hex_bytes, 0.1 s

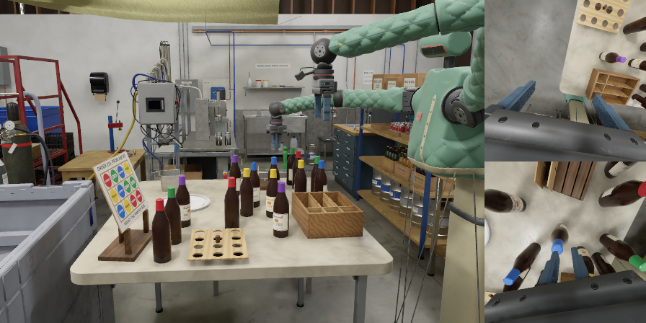R 190 366 2212, 0 100 0, 88 0 48, 24. L 268 120 1349, 0 100 0, -4 0 100, 110. Base. Camera 667, 0 20 98, 100 1 0

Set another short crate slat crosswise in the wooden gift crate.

96A8198067FF8048C1C8D8008067FE807801800000800800800
